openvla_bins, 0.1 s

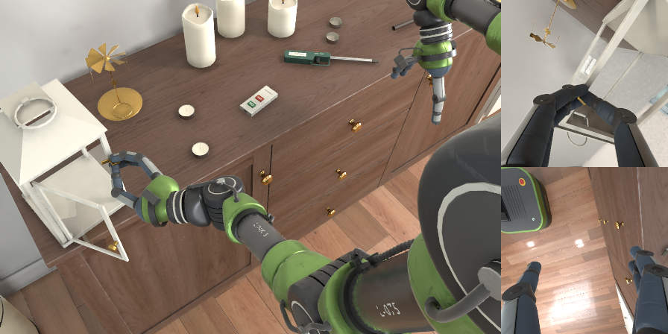R 367 -161 1089, -1 57 82, -37 -76 53, 126, tips 0 -75 146, 12 74 147, -12 74 147. L -252 -2 937, -76 -54 36, -59 80 -4, 0, tips 0 4 144, 12 -3 145, -12 -9 147. Camera 925, 1 -57 -82

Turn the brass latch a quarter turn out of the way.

128 128 128 128 128 128 255 128 128 128 128 128 128 128 128 128 128 128 128 121 122 132 0 128 131 129 128 127 128 128 127 128
